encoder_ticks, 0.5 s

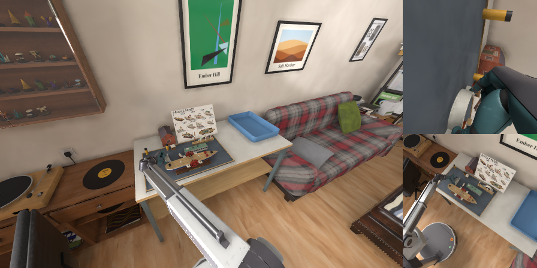R joints -24 77 248 -67 -60 22, 832 157 30, 14 -82 -56, 99 16 0, 38, tips 15 8 122, 15 88 122, 7 32 78, -8 29 71, -16 31 61. Torso joints 635. Base. Camera 37 144 811, 77 -26 -58, -32 -95 0
1771,2927,248,1291,1364,2299,38,15,8,122,15,88,122,7,32,78,-8,29,71,-16,31,61,635,0,0,2048

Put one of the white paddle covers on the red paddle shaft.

1763,2994,217,1360,1366,2222,22,16,19,121,16,77,123,7,31,73,-8,29,64,-17,31,57,635,0,0,2048
